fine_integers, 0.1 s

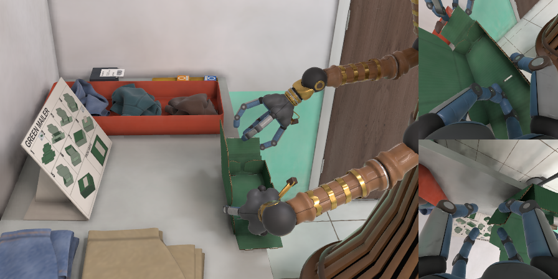R 520 -166 119, 75 9 -65, 20 91 37, 71, tips 0 -45 179, 47 -1 179, 0 46 179, -46 0 179. L 536 116 43, 4 -83 -56, -100 -4 -1, 139, tips 0 79 183, -28 -1 148, -4 -79 186, -24 0 178. Base. Camera 780 1220 976, -8 -84 -53, -100 8 2
52000,-16628,11909,4332,22593,3279,7112,0,-4522,17906,4661,-118,17871,-24,4550,17891,-4556,-10,17886,53589,11627,4333,16662,-16113,8962,13852,0,7875,18261,-2844,-93,14809,-365,-7937,18634,-2360,-13,17771,0,0,0

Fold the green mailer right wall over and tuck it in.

52699,-13501,12797,5228,23849,3705,7107,0,-4513,17908,4519,23,17825,-23,4581,17941,-4568,-29,17936,53287,11416,3693,16551,-15956,8969,12363,0,7651,18274,-2909,-159,14756,-400,-7351,18673,-4008,159,18296,0,12,2
